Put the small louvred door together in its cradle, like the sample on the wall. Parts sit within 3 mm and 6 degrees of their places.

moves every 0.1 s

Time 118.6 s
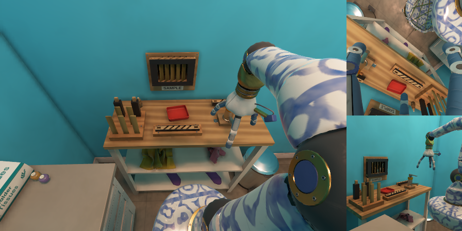C549 R552611336499600499402499480142t500418647i571541647m429541647e539532258

hold
B504503496
B513510486
B523518473
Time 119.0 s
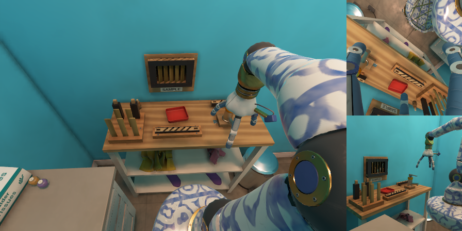C549 R552611336499600500402499480142t500418647i571541647m429541647e540532257

B531523465
B533524463
B530521466
B521515476
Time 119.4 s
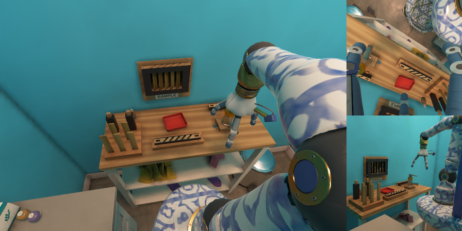C549 R552611336500600499402499480142t500418647i571541647m429541647e540532257

B509507489
hold
hold
hold
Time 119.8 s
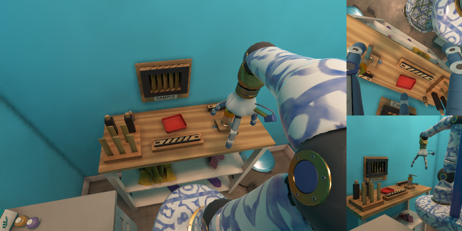C549 R552611336499600499402499480142t500418647i571541647m429541647e539532258

hold
hold
R492501500500504500500t500502500i498499500m502499500
R482503502500508500500t500508500i493496500m507496500
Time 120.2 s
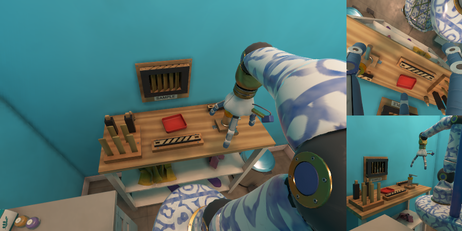C549 R551612336499600499401499483142t500418647i570541647m430541647e539532258

R467506503500515500500t500512500i490494500m510494500
R454509504500521500500t500511500i491495500m509495500
R445510505500525501500t500509500i491495500m509495500
R440511505500527501500t500506500i491495500m509495500
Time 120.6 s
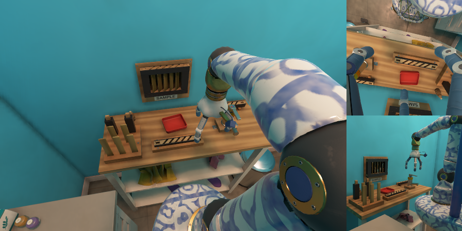C549 R529616338500600499402500518118t500433647i558534647m442533647e537532259

R439512505500528501500t500505500i491495500m509495500
R439511505501528501500t500505500i491495500m509495500
R439511505501528501500t500506500i491495500m509495500
R439511505500528501500t500507500i491494500m509495500
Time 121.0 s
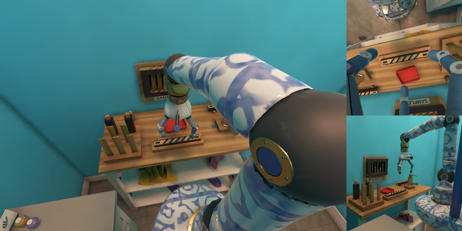C549 R502621339501600500418501558097t500440647i547528647m453527647e533532268

R439512505500528502500t500508500i491494500m510494500
R439512505501528502500t500508500i490494500m510494500
R439511505501528501500t500508500i490494500m510494500
R440511505500527501500t500508500i489494500m510494500
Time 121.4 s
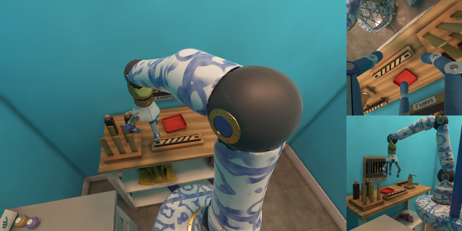C549 R476626341501600500450501586074t500449647i536521647m464521647e524534281

R443511505500526502500t500509500i489494500m511494500
R448510505501524501500t500511500i489494500m511494500
R462507503501517501500t500512499i488494499m511493499
R476505502500510501500t500513499i494497499m505497499
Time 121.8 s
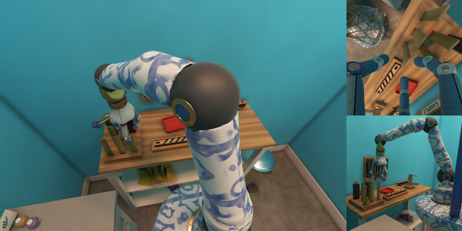C549 R456630342501600500478501598046t500462647i524514647m476514647e513539291

R490502501500505501500t500513500i495497500m505497500
R497500501t500512500i497498500m504498500
Rt500502500i496498499m504498499
Rt500511495i483490492m517490492
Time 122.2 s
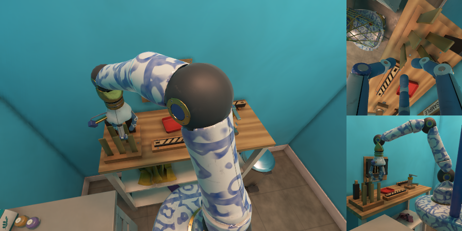C549 R454630343500600500481500598032t500473646i519511646m480511646e511540292

R501501501t500504500i499499500m501500500
R502505502t500509497i492495496m509495496
R503509503t500496503i508504504m493504504
R503515503500500501500t500498501
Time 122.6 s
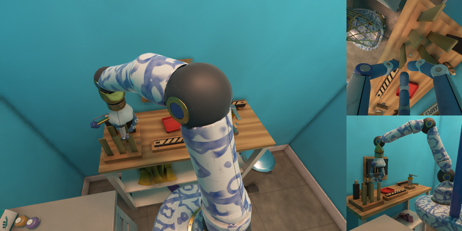C549 R455633344500600500481500598020t500479645i514508645m486508645e511540293

R503519503t500497502m493504503
R502517502i503502501
R500512501
R500506500
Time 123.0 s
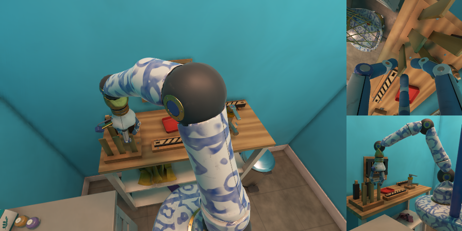C549 R456640344500600500481500598029t500477646i519511647m481511647e510541295

hold
hold
R500500499
Rt500502500i498499500m502498500
Rt500505500i496498500m504497500
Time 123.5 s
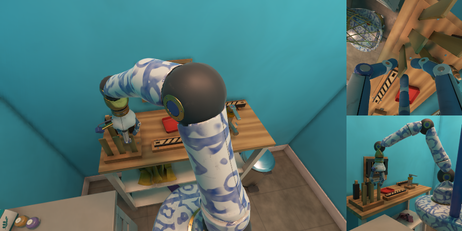C549 R456640344500600500481500598029t500477646i519511647m481511647e510541295

hold
Rt500505500i496498500m505498500
Rt500505500i496497500m505498500
Ri496497500m505498500
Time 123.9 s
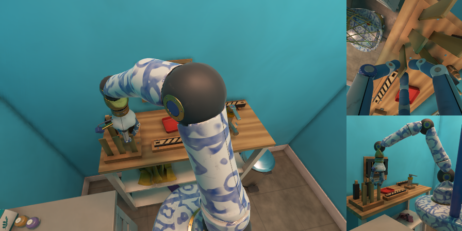C549 R456640344500600500481500598017t500484646i515509647m486508647e510541295

Rt500505500i496497500m505497500
Rt500505500i495498500m505497500
Rt500505500i495498500m505497500
Rt500501499i497499498m502498498
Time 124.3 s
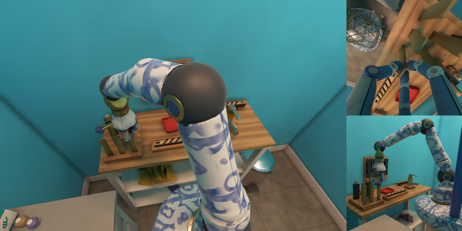C549 R456640344500600500481500598008t500488647i511507647m490507648e510541295

Rt500504497i494495496m505495496
Rt500506496i493494495m507494495
Rt500507496i496495496m505495496
Rt500508497i497495498
Rt500507497i498495498m504495497
Rm503495498
Ri498494498
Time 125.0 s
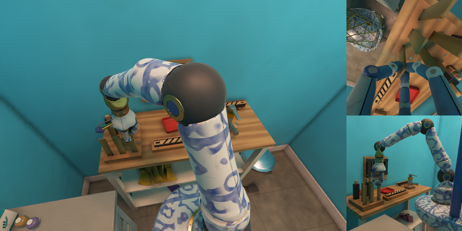C549 R456640344500600500481500598004t500488646i507505645m493505645e510541295

R500499501
R500493501
R501487500
R501482499
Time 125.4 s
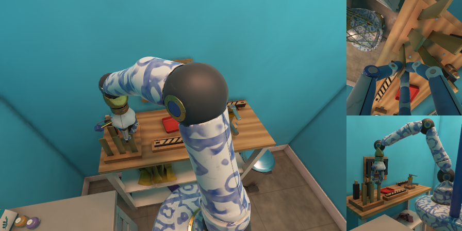C549 R456638344500600500481500598004t500487646i508505645m493505645e511541294

R501480500500498500500
R506478502500494499500t500508496i499494498m502494498
R513478504499490499500
R523485506499488499500
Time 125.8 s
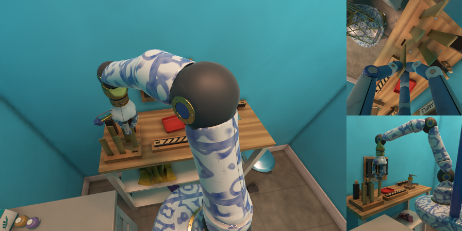C549 R459628345500600499473501596004t500487647i508505645m493505645e514539292

R532495508499486499500
R539499510499484499500
R543500511499483499500m501494498
R544500511499483499500
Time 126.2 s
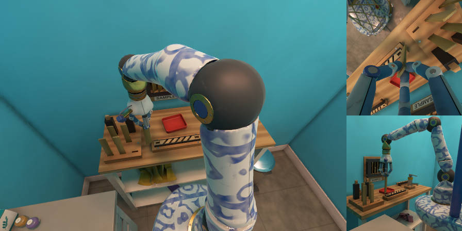C549 R475626349501600498451502587004t500487647i508505645m493505646e521537289

R544500511498483498500
R544500511498483498500
R544500511499483499500
R544500511499483499500
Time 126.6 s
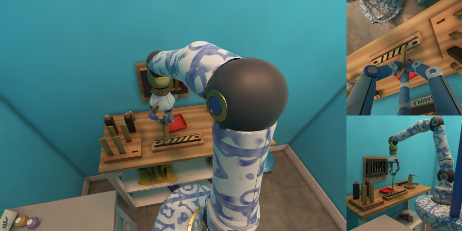C549 R492626354503600496432504573004t500487647i508505645m493505646e526536288

R544501511499483498500
R542503510499487498500
R539504508499492499500
R530504506
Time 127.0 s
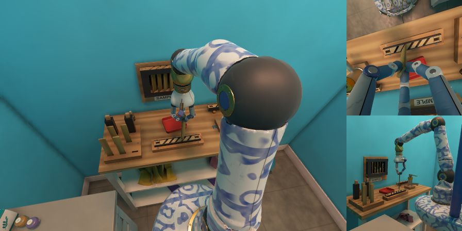C549 R513628359504600496417506556004t500487647i508505645m493505646e530536289

R520503504
R510501501i500495499
R503500500
hold
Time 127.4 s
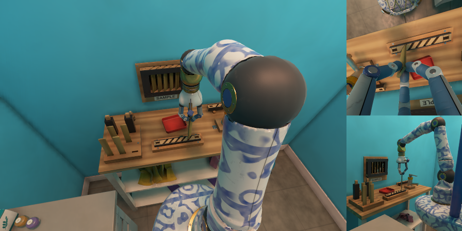C549 R519628360505600496417506556004t500487647i508505645m493505646e531536289

hold
hold
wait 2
R502502501501501501500
R504504503
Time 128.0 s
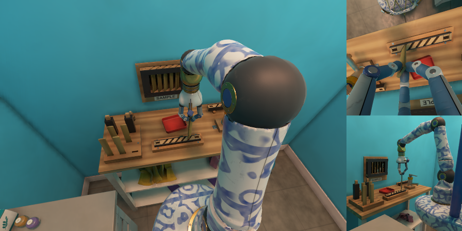C549 R519629360504600496417506556004t500487647i508505645m493505646e531536289

R503505503501501501500
R502505502500501501500
R501505500500501501500
R500505500
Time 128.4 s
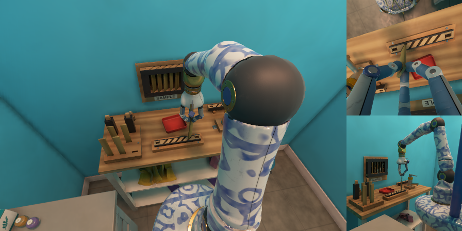C549 R520631361503600497418504557004t500487647i508505645m493505645e531536290

R500505500
R500505500
R500507500
R500508500
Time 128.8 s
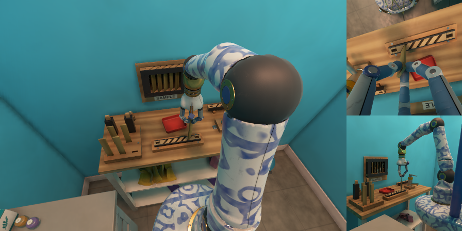C549 R520634361502600497418504558004t500487647i508505645m493505645e531536291

R500508500
R500506499
R500503499
R500501500
